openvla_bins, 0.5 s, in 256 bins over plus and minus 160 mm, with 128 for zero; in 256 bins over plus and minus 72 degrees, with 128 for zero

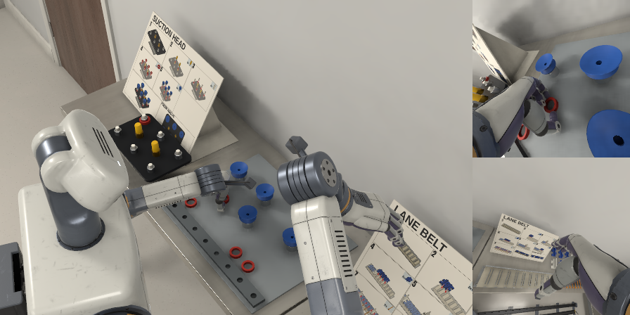R 207 138 1171, 3 71 70, 96 -22 18, 96, tips 15 -12 123, 21 106 124, 4 106 125, -13 107 122, -28 104 102. L -38 123 1941, 3 71 70, -7 70 -71, 18, tips 17 -24 106, 17 -70 107, 6 -44 74, -9 -40 66, -21 -39 60. Base. Camera 1445, -3 -71 -70

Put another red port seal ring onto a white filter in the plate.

128 128 128 128 128 128 255 128 128 128 128 128 128 128 128 128 128 128 128 128 128 128 102 82 108 128 124 124 4 128 124 128 128 131 128 128 128 125 128 128 125 129 128 125 128 128 128
